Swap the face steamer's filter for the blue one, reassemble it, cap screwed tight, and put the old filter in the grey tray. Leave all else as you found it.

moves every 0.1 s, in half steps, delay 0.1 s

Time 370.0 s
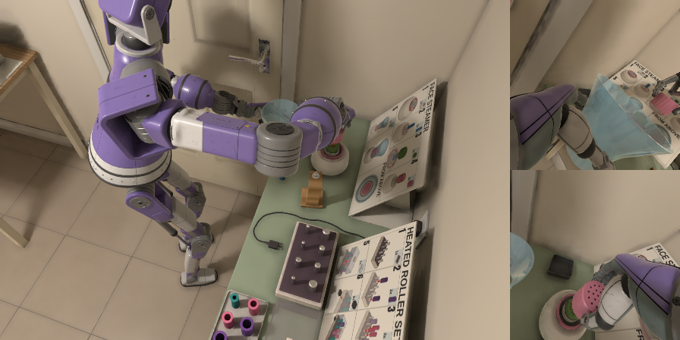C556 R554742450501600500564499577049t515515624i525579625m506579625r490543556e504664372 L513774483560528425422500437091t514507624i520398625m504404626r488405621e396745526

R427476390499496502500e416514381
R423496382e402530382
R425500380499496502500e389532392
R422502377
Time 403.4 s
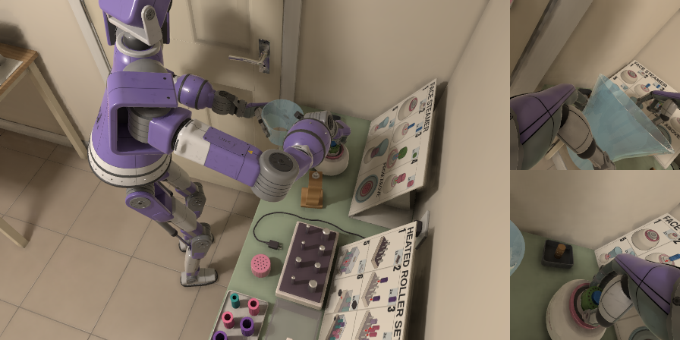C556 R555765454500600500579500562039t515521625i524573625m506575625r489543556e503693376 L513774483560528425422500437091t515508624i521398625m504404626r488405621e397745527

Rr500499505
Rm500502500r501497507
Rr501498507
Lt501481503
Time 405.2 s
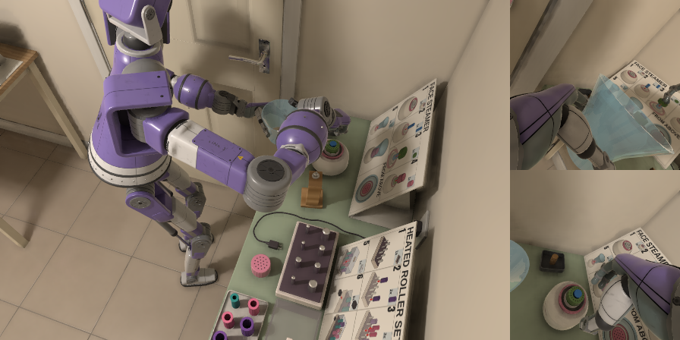C556 R548741443501600500580499560063t515508625i524586625m506586625r490540566e497680360 L513774483560528425422500437091t515508624i521398625m504404626r488405621e397745526

R423498379500506503500
R425502383499506502500
R426504381499504502500
R426502381499504502500
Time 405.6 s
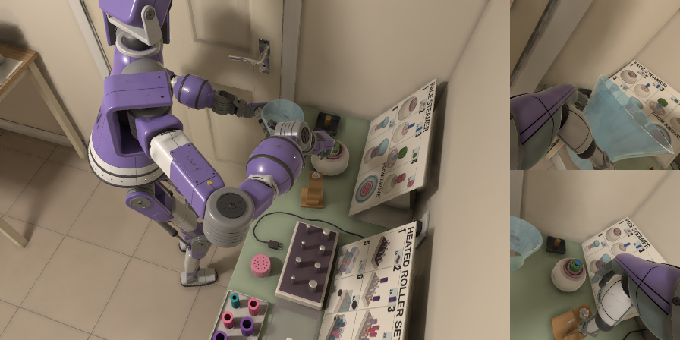C556 R535739422501600501582499557068t515505625i524588625m506588625r490540566e476678340 L513774483560528425422500437091t515508624i521398625m504404626r488405621e397745527

R425502380500506503500
R423502379500506503500
R425502380499506502500e348476475
R425504380e353476491
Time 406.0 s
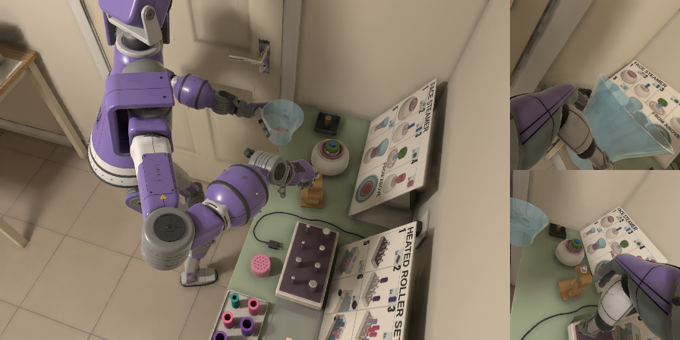C556 R518739394500600501584499554068t515505625i524588625m506588625r490540566e447673328 L513774483560528425422500437091t515508624i521398625m504404626r488405621e397745527

R427516384500504500500e365474504
R430532389502506501500e392470513
R441558404e429480512
R454578424499504502500e468494508
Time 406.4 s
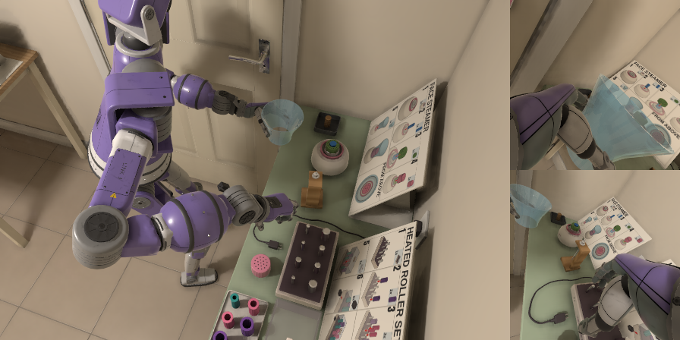C556 R504741374501600500586499551068t515505625i524588625m506588625r490540566e420668328 L513774483560528425422500437091t515508624i521398625m504404626r488405621e397745526

R469596449e506510499
R480602468e529518493
R491592485e542522490
R495570493
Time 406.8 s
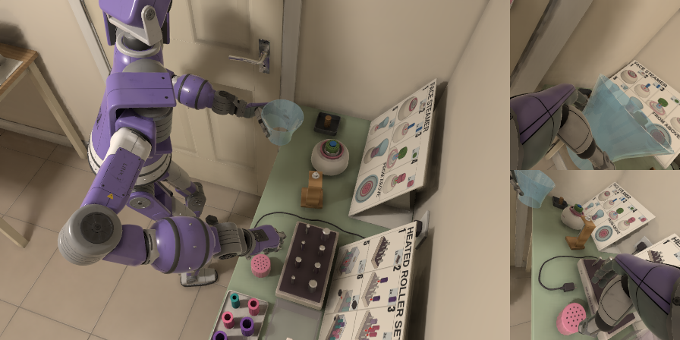C556 R495760359500600501587500549068t515505625i524588625m506588625r490540566e418669328 L513774483560528425422500437091t515508624i521398625m504404626r488405621e397745527

R498538499
hold
hold
hold
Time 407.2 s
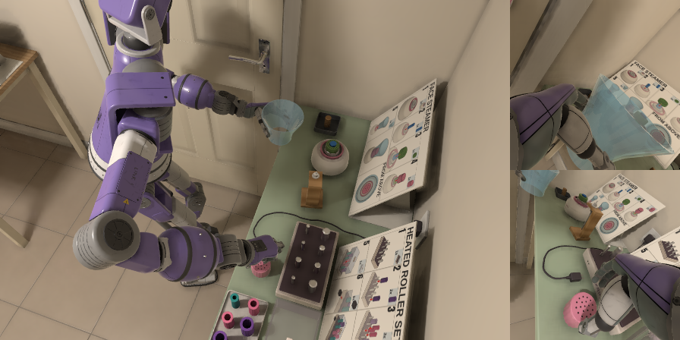C556 R495770359500600500587500549068t515505625i524588625m506588625r490540566e424671327 L513774483560528425422500437091t515508624i521398625m504404626r488405621e397745526

R500516497
R500532497
R500540497
R500540500t500502500i500497500m500497500
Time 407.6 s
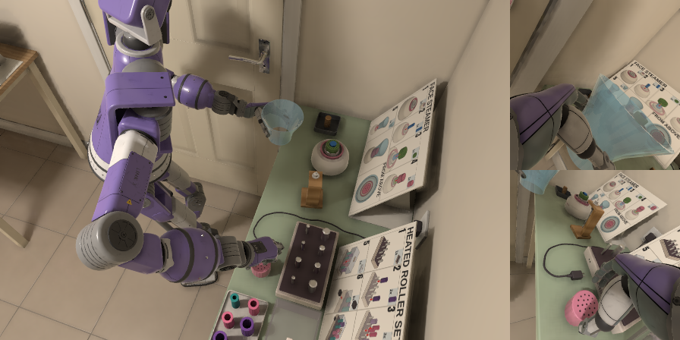C556 R495772358500600500587500549068t515505625i524588625m506588625r490540566e426672327 L513774483560528425422500437091t515508624i521398625m504404626r488405621e397745526

R500536500t500508500i500491500m500492500
R500530500t500511500i500488500m500488500
R500520500t500511500i500494500m500490500
R501514498t500499500i500499500m500495500
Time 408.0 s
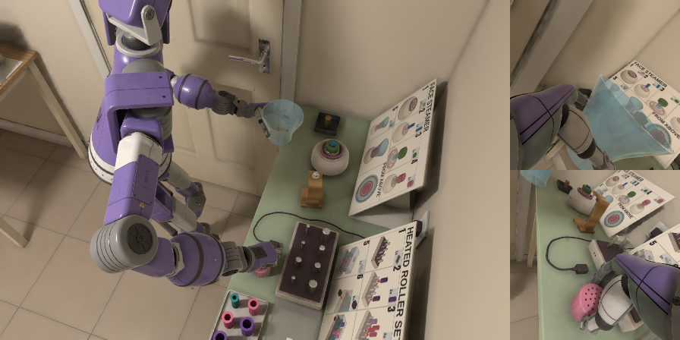C556 R495780358500600500587500549054t515511625i524580625m506581625r490540566e432675327 L513774483560528425422500437091t515508624i521398625m504404626r488405621e397745526

Rt501513498i499494499m500495499r500500499
Rt503529494i499486498m500488497r500500497
Rt504542488i498480496m500483495
Ri498480496m500482494r500500497
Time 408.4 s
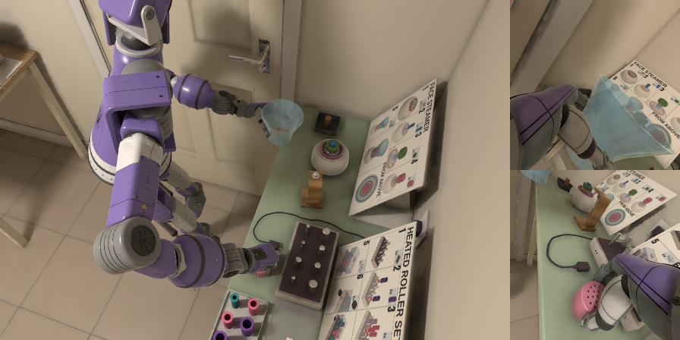C556 R495782358500600500587500549050t515513624i524579625m506578625r490540565e432676327 L513774483560528425422500437091t515508624i521398625m504404626r488405621e397745526

Rt503541487i498477495m500479494r500500497
Rt503539488m500480494
R500496500t502534491i498480496m500483495r500500497
R500470500t502530493i498483497m500485496
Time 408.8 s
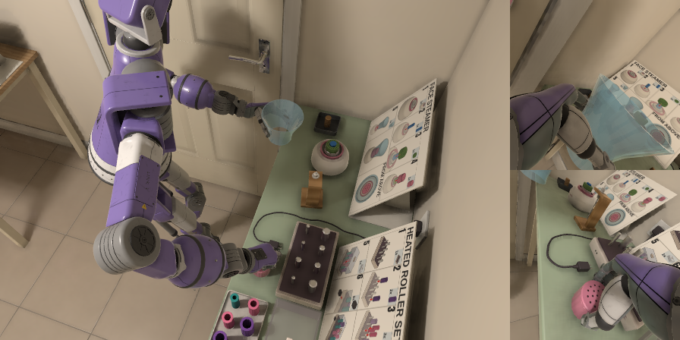C556 R495782358500600500587500549048t515515624i524578625m506578625r490540561e432676327 L513774483560528425422500437091t515508624i521398625m504404626r488405621e397745526

R500438503t502526495i498485498m500487497r500501497
R504408508t501523496i499487499m500489498
R509392515500498500500t501520497i499488499m500490498r500501498
R517388527500496500500t501519497i499489498m499491498r500501498
